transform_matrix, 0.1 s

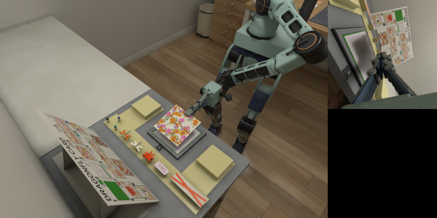R 608 -20 73, 99 -10 -9, 9 -1 100, 0. Base. Camera 1154 301 778, -52 -44 -74, -65 76 0
matrix: 0.102 0.089 0.991 0.608 0.995 -0.013 -0.101 -0.020 0.004 0.996 -0.090 0.073; gripper: 0.000
base: 0.000 0.000 0.000

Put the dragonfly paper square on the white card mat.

matrix: 0.102 0.187 0.977 0.610 0.995 -0.024 -0.100 -0.020 0.004 0.982 -0.188 0.064
